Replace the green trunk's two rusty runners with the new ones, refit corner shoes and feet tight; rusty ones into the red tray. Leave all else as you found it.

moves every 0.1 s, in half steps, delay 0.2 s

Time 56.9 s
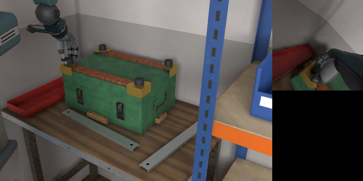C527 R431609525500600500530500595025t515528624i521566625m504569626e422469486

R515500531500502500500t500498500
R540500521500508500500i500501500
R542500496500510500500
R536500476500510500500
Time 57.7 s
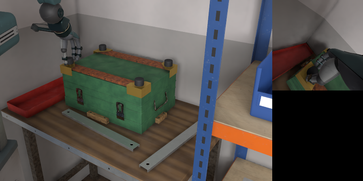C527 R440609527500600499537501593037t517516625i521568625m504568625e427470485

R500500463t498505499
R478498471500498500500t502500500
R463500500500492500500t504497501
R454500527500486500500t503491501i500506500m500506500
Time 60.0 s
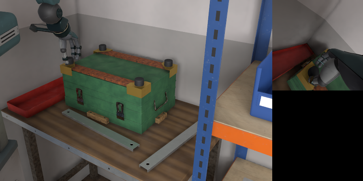C527 R436609526500600499534500594040t515517624i521572625m504573625e425469485

Ri500495500m500495500
Ri500495500m500495500
Ri500495500m500495500
Ri500495500m500495500
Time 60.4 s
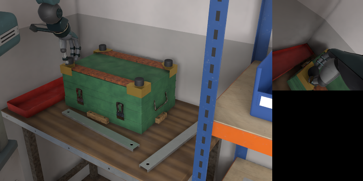C527 R436609526500600499534500594034t515517624i521566625m504567625e425469485

Ri500495500m500495500
Ri500495500m500495500
Ri500495500m500495500
Ri500499500m500495500
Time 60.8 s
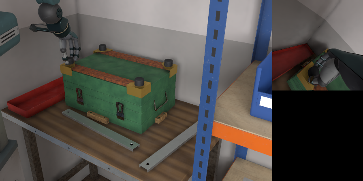C527 R436609526500600499534500594028t515517624i521561626m505561625e425469485

Rm500495500
R500500500t500501500m500495500
Rm500495500
Rt500507499i500496499m500499499
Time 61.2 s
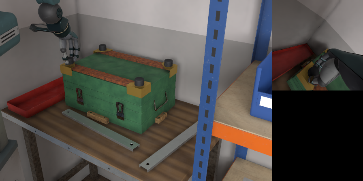C527 R436609526500600499534500594026t515517625i521560626m504555626e425469485

Rt500511498i499494498m500499498
hold
Rt500510499
Rt500508499
hold
Ri500495499
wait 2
R500498500
R500496500
R500492500
R500492500
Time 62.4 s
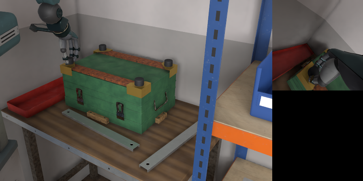C527 R436609526500600499534500594024t515519624i521559626m504555625e425469485

R500492503t500509499i500494498
Rt500510499i500493498
Rm500498499
hold
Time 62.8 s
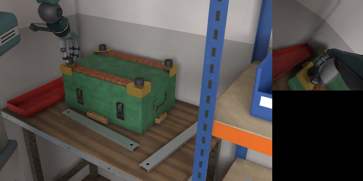C527 R436608526500600499534500594024t515518625i521559626m504555625e425469485

R500496500
R500500500t500511498
R500504500t500508499i500496499m500499500
Rt500503500i500498500
Rt500499500i500501500m500501500
Rt500497500i500503500m500504500
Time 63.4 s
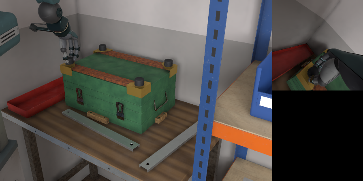C527 R436609526500600500534500594023t515518625i522559626m504554625e425469485

Rt500495500i500505500m500506500
Rt500492499i500516499m500519500
Rt500497499i500513499
Rt500503499
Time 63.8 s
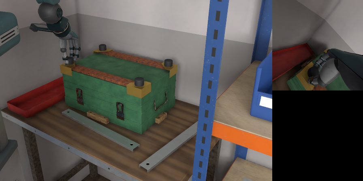C527 R436609526500600499534500594037t515513625i522566626m504563625e425469485

Rt500508500
hold
hold
R518502494500506500500t500503500
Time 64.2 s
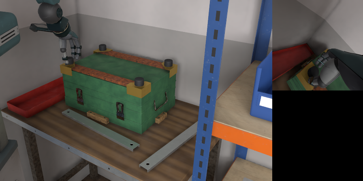C527 R436609526500600499534500594043t515517624i522575625m504574625e425469485

R534502487500510500500
R538502485500510500500t500503500
R532502487500508500500t500501500
R518502494
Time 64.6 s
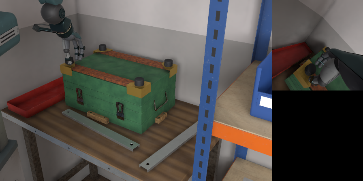C527 R441609524500600499539500592040t515519624i522575625m504575625e428469484

R507500498
hold
hold
hold
hold
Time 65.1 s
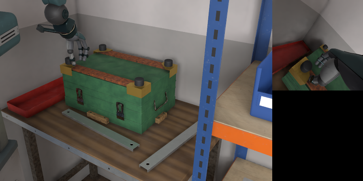C527 R444609523500600499541500591040t515520624i522575625m504575625e430470484

R489500488t500504500i500495500m500496500
R474500481500496500500
R462500502500490500500t500504500m500496500
R454500527500486500500t500501500i499499500m500500501
R444500526500486500500t500505499i499497499m500499500
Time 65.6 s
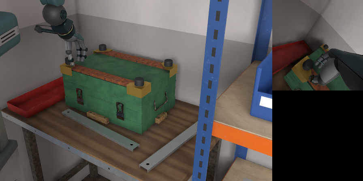C527 R440609521500600499539500592033t516523624i522571625m504571625e427469484

R440500512500486500500t500501500i500499500
R456500515500488500500t500505499i500497499m500498499
R481500529t500506499i500496499m500497499
R515500531500502500500
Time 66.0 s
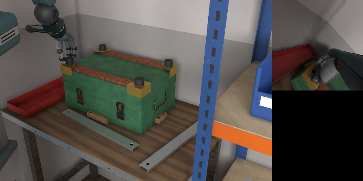C527 R429609525500600499529500596029t516526624i521569625m504570625e421469487

R539500522500508500500i500497500m500498500
R542500496500510500500t499495501i500503501m500500501
R538500474500512500500t496493501
R544502479500512500500t493492502i500503501
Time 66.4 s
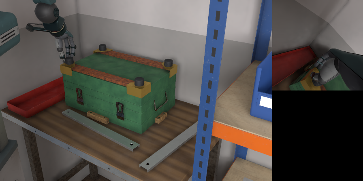C527 R433609531500600499531500595020t522531623i521565624m504567624e423470486

R550502493500510500500t487494502
R545500490501508498500t485505500
R528500476501508498500t489512499
R500500463500504500500t494508498
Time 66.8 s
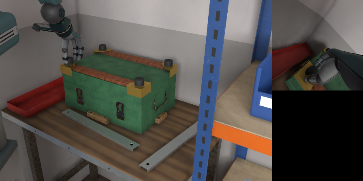C527 R441609527500600499538501592039t519514626i521568625m504568625e428470484

R478500471500498500500t500504499
R463500500500490500500
R454500527500486500500t503494500i500506500m500507500
R444500526500484500500t502493500i500508500m500508500
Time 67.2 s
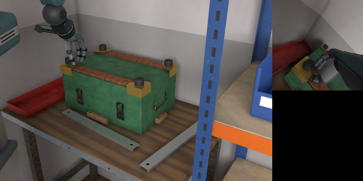C527 R440609521500600500540500592028t513525624i521568625m504568625e428469484

R440500512500484500500
R457500516500488500500t500497500i500503500
R482500527
R511500517500502500500
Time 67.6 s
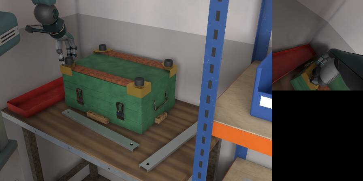C527 R429609525500600499529500596042t515519624i521576625m504576625e421469487

R531498497500508500500
R537496487500510500500
R534498487500510500500
R522500492
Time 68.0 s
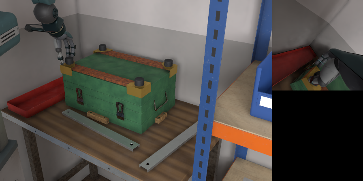C527 R432609528500600500531500595043t515518624i521576625m504576625e423469486

hold
hold
Rt499502500
hold
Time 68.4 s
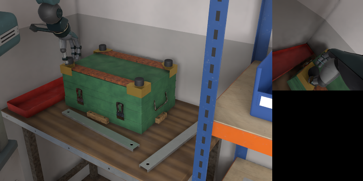C527 R436609526500600499534500594044t516517624i521576625m504576625e425469485

hold
R501500498t499503500
Rt499501500i500495500m500495500
hold
R499500502i500495500m500495500
Ri500495500m500495500
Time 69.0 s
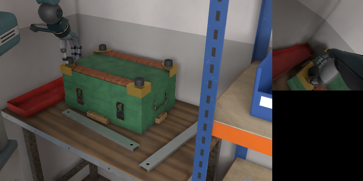C527 R436609526500600499534500594041t516517625i521572625m504572625e425469485

Ri500495500m500495500
Ri500495500m500495500
Rt500501500i500495500m500495500
Ri500495500m500495500
